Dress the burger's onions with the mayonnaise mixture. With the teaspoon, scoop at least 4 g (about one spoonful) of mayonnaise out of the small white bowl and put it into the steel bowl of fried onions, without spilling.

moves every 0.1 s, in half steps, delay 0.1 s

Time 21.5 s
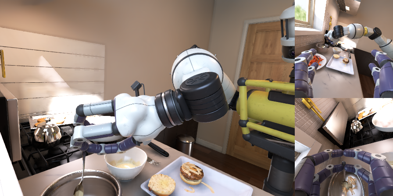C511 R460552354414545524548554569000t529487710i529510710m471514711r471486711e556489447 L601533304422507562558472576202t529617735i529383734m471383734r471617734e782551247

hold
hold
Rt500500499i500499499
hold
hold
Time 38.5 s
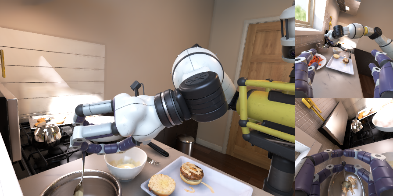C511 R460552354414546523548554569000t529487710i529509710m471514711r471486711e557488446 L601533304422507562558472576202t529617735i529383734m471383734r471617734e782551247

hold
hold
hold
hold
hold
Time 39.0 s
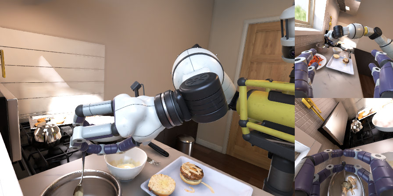C511 R460552354414545524548554569000t529487710i529509710m471514711r471486711e558488446 L601533304422507562558472576202t529617735i529383734m471383734r471617734e782551247

hold
hold
hold
hold
hold
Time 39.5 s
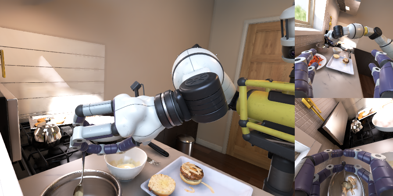C511 R460552354414545524548554569000t529487710i529509710m471514711r471486711e557488446 L601533304422507562558472576202t529617735i529383734m471383734r471617734e782551247

hold
hold
hold
hold
hold
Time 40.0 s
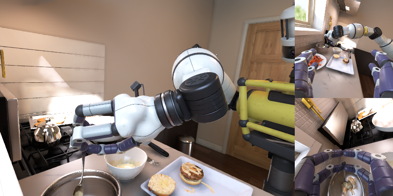C511 R460552354414545524548554569000t529487710i529509710m471514711r471486711e557488446 L601533304422507562558472576202t529617735i529383734m471383734r471617734e782551247

hold
hold
hold
hold
hold
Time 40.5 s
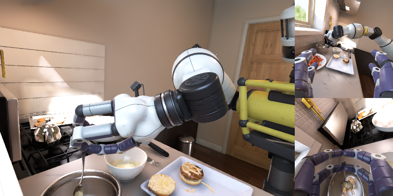C511 R460552354414545524548554569000t529487710i529509710m471514711r471486711e557488446 L601533304422507562558472576202t529617735i529383734m471383734r471617734e782551247

hold
hold
hold
hold
hold
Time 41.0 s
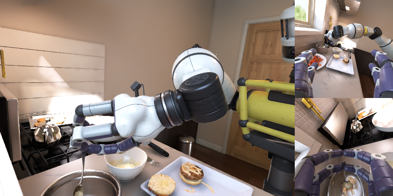C511 R460552354414545524548554569000t529487710i529509710m471514711r471486711e557488446 L601533304422507562558472576202t529617735i529383734m471383734r471617734e782551247

hold
hold
hold
hold
hold
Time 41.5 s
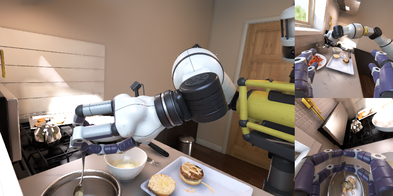C511 R460552354414545524548554569000t529487710i529509710m471514711r471486711e557488446 L601533304422507562558472576202t529617735i529383734m471383734r471617734e782551247

hold
hold
hold
hold
hold
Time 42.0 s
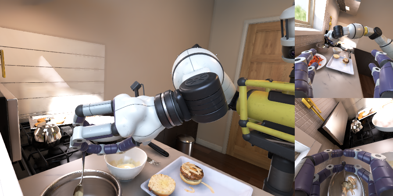C511 R460552354414545524548554569000t529487710i529509710m471514711r471486711e557488446 L601533304422507562558472576202t529617735i529383734m471383734r471617734e782551247

hold
hold
hold
hold
hold
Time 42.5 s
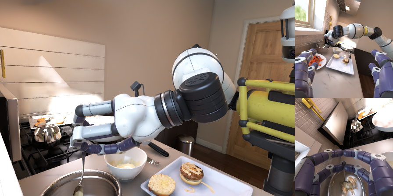C511 R460552354414545524548554569000t529487710i529509710m471514711r471486711e557488446 L601533304422507562558472576202t529617735i529383734m471383734r471617734e782551247

hold
hold
hold
hold
Rt500502500
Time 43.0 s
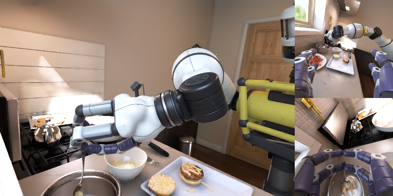C511 R460552354414545524548554569000t529487710i529509710m471514711r471486711e557488446 L601533304422507562558472576202t529617735i529383734m471383734r471617734e782551247

hold
hold
Rt500501499
hold
hold
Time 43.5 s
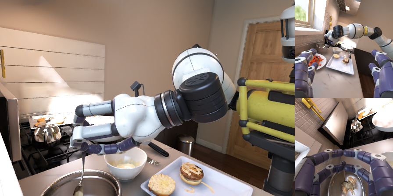C511 R460552354414545524548554569000t529487710i529510710m471514711r471486711e557488446 L601533304422507562558472576202t529617735i529383734m471383734r471617734e782551247

hold
hold
hold
hold
hold
